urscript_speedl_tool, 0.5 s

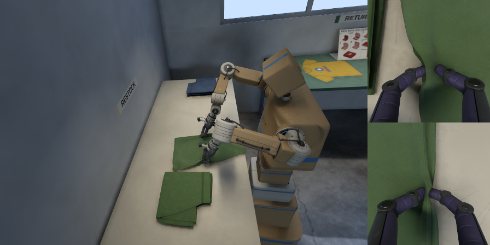R 22 973 1035, -42 91 -5, 0 6 100, 0, tips 0 -11 144, 0 6 143. L 16 970 807, -42 91 3, -3 -5 100, 9, tips 0 18 145, 0 -8 143. Base. Camera 1790, -7 63 77, 99 11 0

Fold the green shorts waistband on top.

speedl(in_tool([0.000, 0.000, 0.000, 0.00, 0.00, 0.00]), a=5) # right
rq_move(255) # right
set_thumb([0.000, 0.000, 0.000]) # right
set_index([0.000, 0.000, 0.000]) # right
speedl(in_tool([0.003, 0.004, -0.008, 0.00, 0.00, 0.00]), a=5) # left
rq_move(105) # left
set_thumb([0.000, 0.019, 0.000]) # left
set_index([0.000, -0.025, -0.001]) # left
set_base([0.000, 0.000, 0.000])
